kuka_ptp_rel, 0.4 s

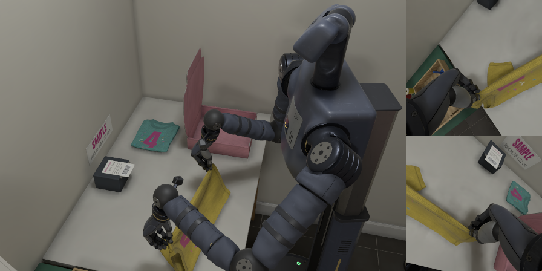R joints -2 14 -13 126 7 -110 40, 357 -196 146, -38 16 -91, 84 -34 -42, 0, tips 12 41 124, 21 50 126, 1 51 126, -13 47 121, -28 49 109. L joints 44 30 -57 93 46 -85 27, 501 132 145, -39 16 -91, -84 34 42, 0, tips 15 -40 125, 22 -53 126, 5 -51 125, -13 -47 121, -27 -49 110. Torso joints 812. Base. Camera 417 977 1264, -3 -77 -63, -100 4 0

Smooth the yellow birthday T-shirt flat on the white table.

R: PTP_REL {A1 2.58, A2 -0.01, A3 1.23, A4 -8.79, A5 2.59, A6 3.49, A7 -1.87}
L: PTP_REL {A1 1.48, A2 -5.07, A3 -1.28, A4 -11.04, A5 0.29, A6 2.18, A7 -3.99}
